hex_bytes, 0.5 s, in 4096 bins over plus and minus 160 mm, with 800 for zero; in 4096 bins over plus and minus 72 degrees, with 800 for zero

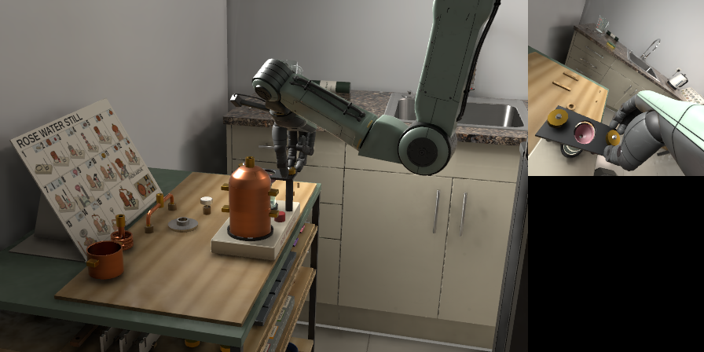R 64 488 1448, 0 100 0, 49 0 87, 32, tips 19 30 148, 30 81 150, 8 81 149, -14 52 67. Base. Camera 1504, 0 33 94, 100 -1 0

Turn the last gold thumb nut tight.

8077FE80F80D7FD639B3780080080080F80A80080181E8018017D189E800800800
